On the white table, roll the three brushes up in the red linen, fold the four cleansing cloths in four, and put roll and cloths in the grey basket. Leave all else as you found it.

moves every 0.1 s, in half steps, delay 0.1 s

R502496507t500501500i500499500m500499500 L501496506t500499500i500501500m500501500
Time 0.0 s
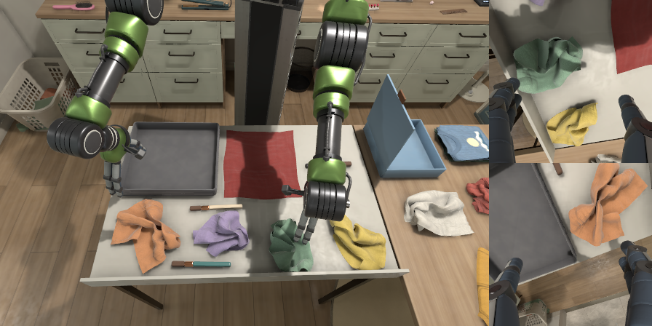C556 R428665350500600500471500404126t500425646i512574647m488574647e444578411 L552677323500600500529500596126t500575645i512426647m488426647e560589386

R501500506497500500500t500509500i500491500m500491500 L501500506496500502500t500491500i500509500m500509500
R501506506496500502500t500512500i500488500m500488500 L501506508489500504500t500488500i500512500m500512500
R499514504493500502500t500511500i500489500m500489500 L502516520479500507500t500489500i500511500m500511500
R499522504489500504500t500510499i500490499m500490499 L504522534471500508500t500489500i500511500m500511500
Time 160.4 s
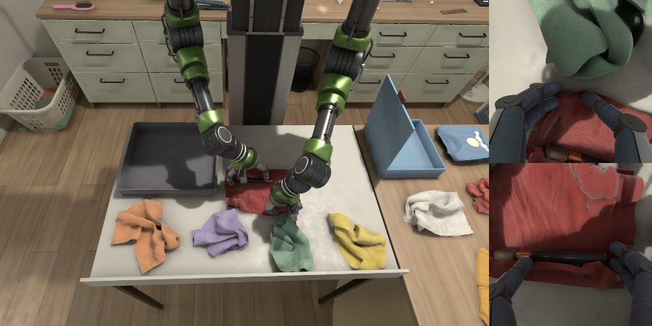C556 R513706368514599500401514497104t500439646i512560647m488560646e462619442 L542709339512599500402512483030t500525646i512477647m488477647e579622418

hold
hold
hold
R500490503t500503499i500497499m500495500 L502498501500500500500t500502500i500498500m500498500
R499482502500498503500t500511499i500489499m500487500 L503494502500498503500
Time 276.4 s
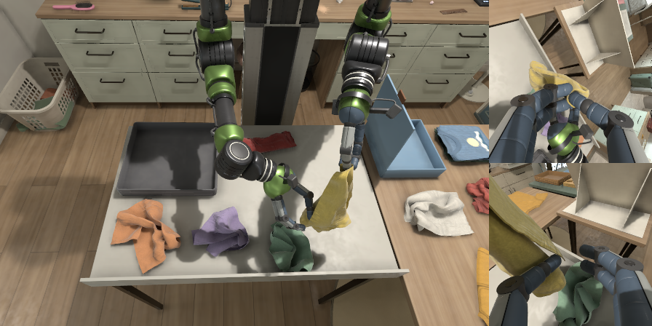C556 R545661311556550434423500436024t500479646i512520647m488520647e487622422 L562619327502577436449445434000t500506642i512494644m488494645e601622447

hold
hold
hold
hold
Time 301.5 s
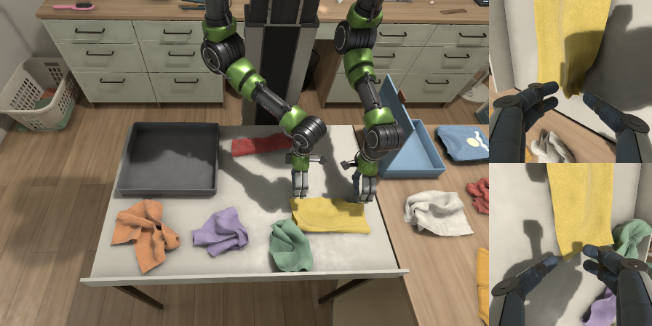C556 R553700355502584446503446416032t500474645i512524646m488524646e491622427 L606701351501584445498555584032t500525645i512476646m488476647e594621450

R498464516 L499464517
R499464514 L499462514
R500462513 L498464512
R500464510 L498464509
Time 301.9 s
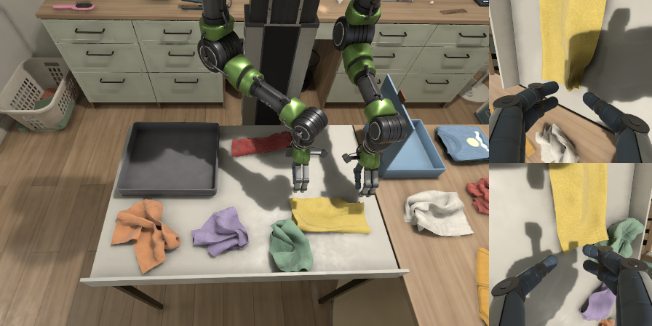C556 R553695357502584446502446416032t500474645i512524646m488524646e489622428 L606696353501584445498555584032t500525645i512476646m488476647e593621453

R498466509 L499466507
R499472504 L499472504
R498480503 L499480504
R499488502 L499488502
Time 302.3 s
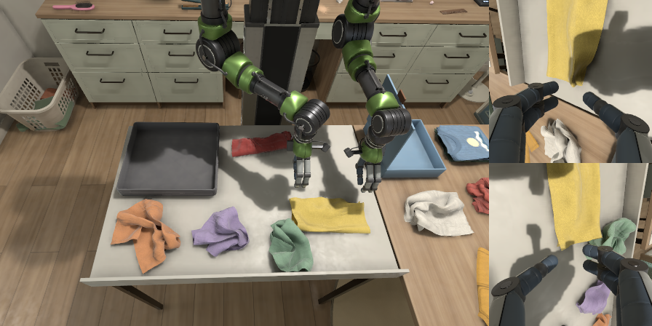C556 R553690358502584446503446416032t500474645i512524646m488524646e488623429 L606690354501584445498555584032t500525645i512476646m488476647e593620455

hold
hold
hold
R497498500501504498500t500499500i500501500m500501500 L496498499503494502500t500504500i500495500m500495500
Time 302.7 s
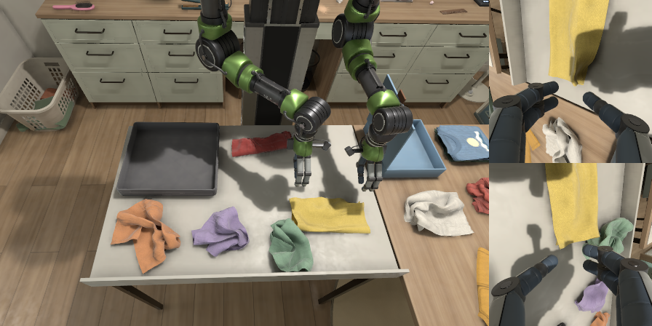C556 R553689358502584446503446416032t500474645i512524646m488524646e488623430 L606689354501584445498555584032t500525645i512476646m488476647e593620455

R493496499501508496500 L492498497507488508500t500506500i500494500m500494500
R487496497502512491500 L489496491511480512500
R482496496503516490500 L486496489513472516500m500497500
R481496492502518488500 L484496485515468517500
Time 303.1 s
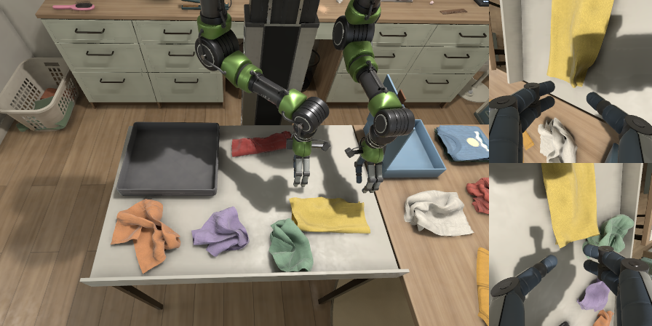C556 R552688358502584447497447416034t500474645i512525646m488525646e487623430 L605689354502586449489551585043t500531645i512471646m488471647e593621453

R479496491502520488500 L481498485516466518500
R479496491502520488500 L481496485516466518500
R478496493503520487500 L480498487516466518500
R477496490503522487500 L480496487515466517500
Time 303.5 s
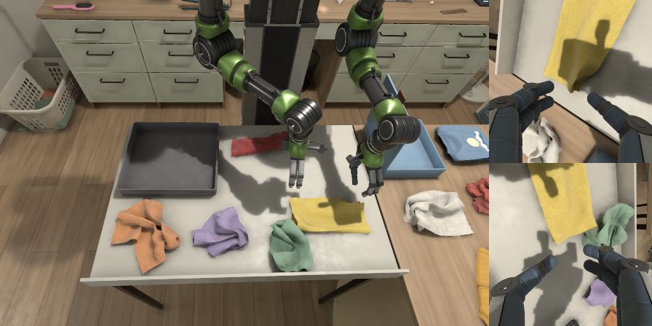C556 R549688356501585448485448416034t500474645i512525646m488525646e485623432 L602689351502590457468542585044t500531645i512470646m488470647e594622446

R477496490503522487500 L480498484515466517500
R476498489503522487500 L478498485516464515500
R476498489501524486500 L478498483514464514500
R474500487501524486500 L477498484514464514500
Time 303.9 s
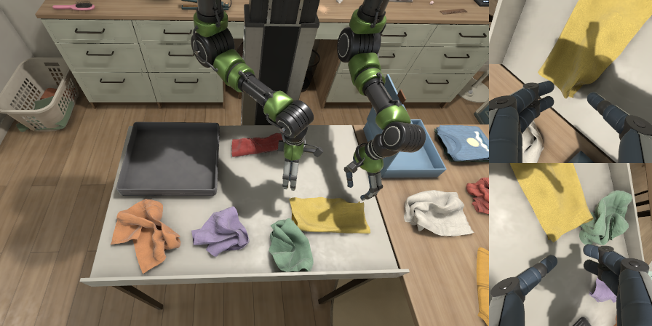C556 R545687354501586449469452418034t500474645i512525646m488525646e483623434 L598689348502594466446529579044t500531645i512470646m488470647e595622438

R474498487501524486500 L477498481513464513500
R474498487503524487500 L475498483513462513500
R474498487504526485500 L474498482511462512500
R473500486504526485500 L474500482511462512500
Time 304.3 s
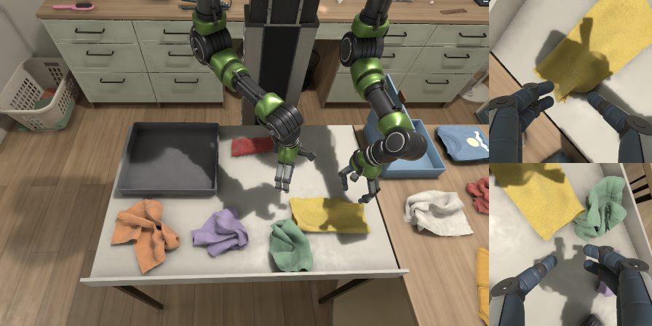C556 R541687351501587450454456423034t500474645i512525646m488525646e482622436 L595689345501596474429519567044t500531645i512470646m488470647e596623433

R473500486501526486500 L474502482511462512500
R473500486501524486500 L474504482511462509500
R472502483501524486500 L471506482511462509500
R472502483503524487500 L471510482512462507500
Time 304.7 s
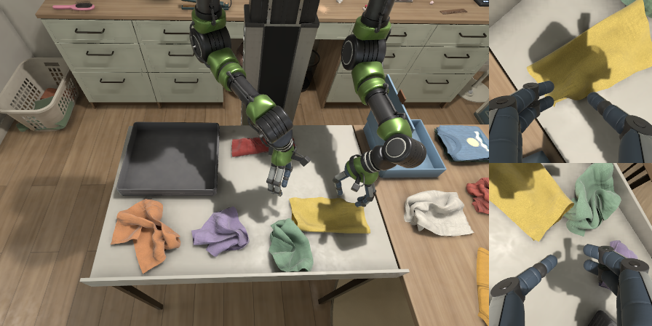C556 R537687349502587451441461429034t500474645i512525646m488525646e482622437 L591689343501598480416512554044t500531645i512470646m488470647e596622430

R472504483503524487500 L472510480512460507500
R472504483503526487500 L474514482512460507500
R472504483501526486500 L472516480511460506500
R474504482501528486500 L474520482511462506500
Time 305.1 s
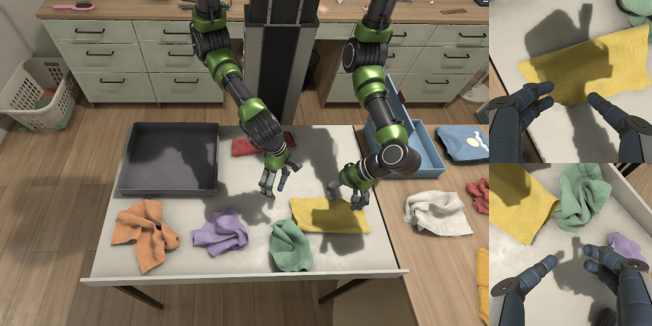C556 R533688346502588453429467437034t500474645i512525646m488525646e482622439 L586691339501599487406506534044t500531645i512470646m488470647e596622426

R473506479501530486500 L472522483512462504500
R473506476501532483500 L477526484512462504500
R476508476501534483500 L478532485512462504500
R479510475501532483500 L483544489510468503500
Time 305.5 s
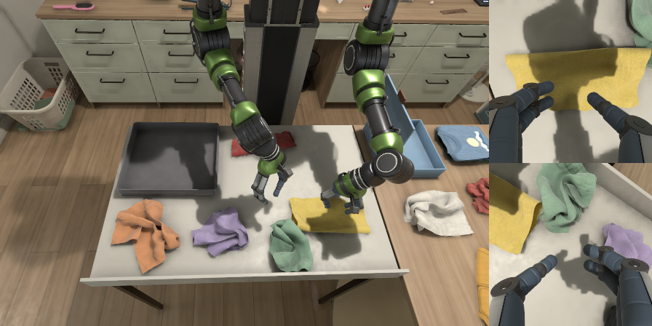C556 R528689342501588453417475450034t500474645i512525646m488525646e482622439 L582695336501600494401501513044t500531645i512470646m488470647e596622422

R482512478502530484500 L488552493509474502500
R487510482503524487500 L494548495506482499500
R490506487502518491500 L496540499504488501500
R495504493
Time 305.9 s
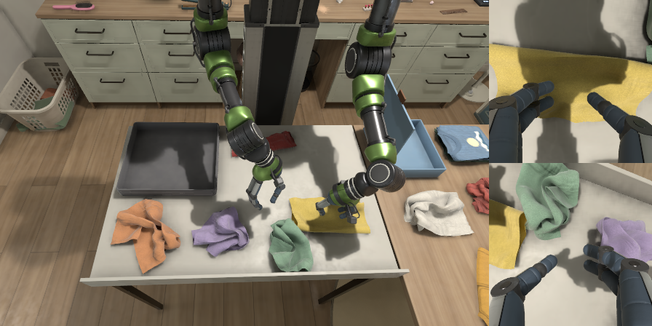C556 R525691339501589454408483464034t500474645i512525646m488525646e483622439 L580703335500600500400500499044t500531645i512470646m488470647e596621418

L499510502
hold
hold
hold
L499502502
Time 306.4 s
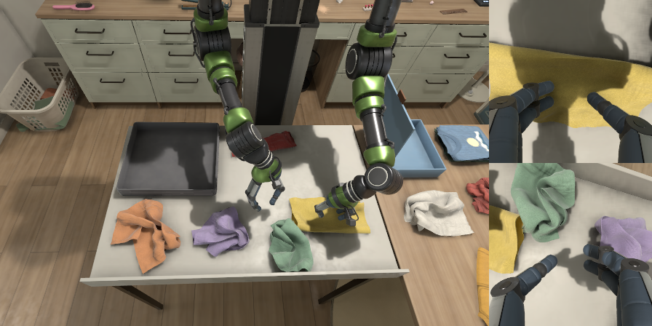C556 R525692338501589454407484467034t500474645i512525646m488525646e483622439 L580705335500600500400500497044t500531645i512470646m488470647e596621417

L499508502
L499514502
L500518500498500499500
L500520500
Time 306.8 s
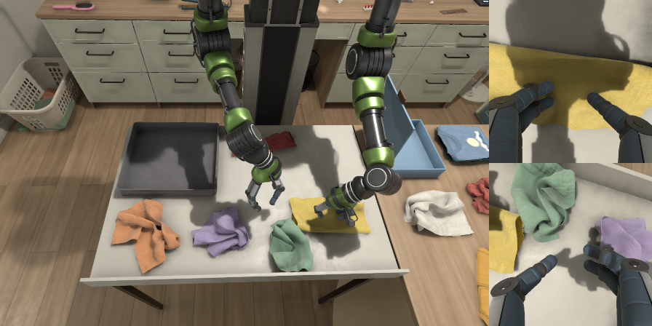C556 R525692338501589454407484467034t500474645i512525646m488525646e483622439 L580707335500600500400500497044t500531645i512470646m488470647e596621416

L500522503
L499520502
L499518502
hold
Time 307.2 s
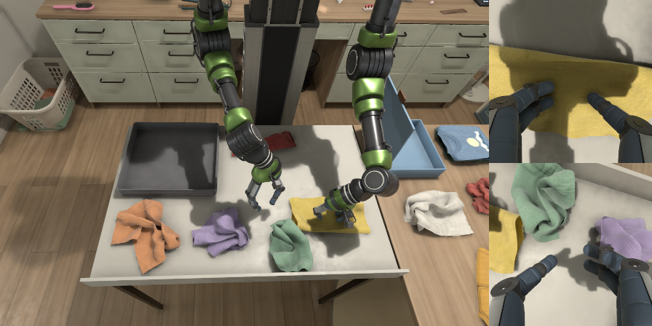C556 R525692338501589454407484467034t500474645i512525646m488525646e483622439 L580710335501600500400501497044t500531645i512470646m488470646e596620415

L500510503
R501500498 L500506503t500500501i500500501
L500504503
hold
